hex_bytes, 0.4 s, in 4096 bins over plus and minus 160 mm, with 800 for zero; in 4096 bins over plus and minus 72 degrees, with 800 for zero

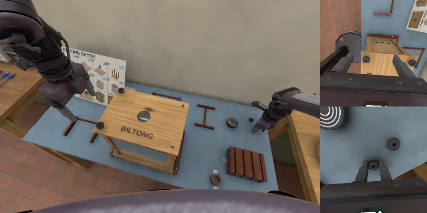R 530 725 368, 0 100 0, 72 1 69, 25. L -243 364 270, 0 100 -1, 28 0 96, 94. Base. Head -4 54. Camera 740, 0 81 58, 100 0 0

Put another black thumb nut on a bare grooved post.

8736995B1800800800FFF800800800800800800261800800800800800
